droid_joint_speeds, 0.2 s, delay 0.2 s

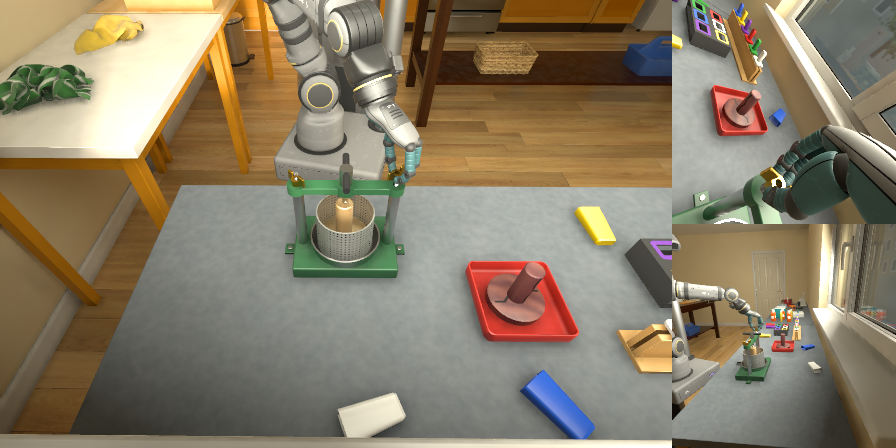R joints 69 21 110 106 -16 44 -6, 409 241 207, 1 2 -100, 65 76 2, 10, tips 13 28 104, 18 51 105, 3 51 105. Torso joints 432. Base. Camera 868 257 576, -65 -17 -74, -25 97 0

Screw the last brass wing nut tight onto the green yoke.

[0.33, -0.20, 0.28, 0.10, -0.06, -0.11, 0.42, 1.00, 0.000, 0.000, 0.000, 0.000, 0.000, 0.000, 0.000, 0.000, 0.000, 0.000, 0.000, 0.000, 0.00]
